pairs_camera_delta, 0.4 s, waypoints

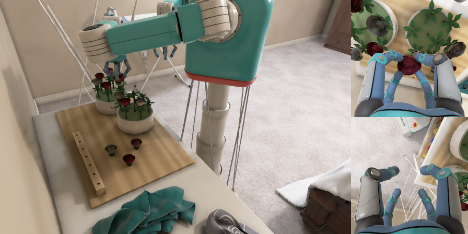R -54 -314 1227, -4 82 58, -99 3 -11, 54, tips 0 -33 123, 34 0 123, 0 34 123, -33 0 123. L -250 -179 1054, -4 82 58, 99 -3 11, 36, tips 0 23 122, 25 0 122, 0 -26 123, -24 0 122. Base. Camera 723, 4 -81 -58

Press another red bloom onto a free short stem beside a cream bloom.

R: position x=+0 y=+0 z=+0 grip=-1 thumb thumb_x=+0 thumb_y=+1 thumb_z=-1 index index_x=+0 index_y=+0 index_z=+0 middle middle_x=+0 middle_y=+0 middle_z=+0 ring ring_x=+0 ring_y=+0 ring_z=+0 | L: position x=+30 y=+11 z=+43 rotation rx=+0.0 ry=+0.1 rz=-0.1 grip=-14 thumb thumb_x=+0 thumb_y=-24 thumb_z=-13 index index_x=-31 index_y=+0 index_z=-18 middle middle_x=+0 middle_y=+34 middle_z=-20 ring ring_x=+32 ring_y=+0 ring_z=-19 | base forward=+0 left=+0 turn_left=+0.0
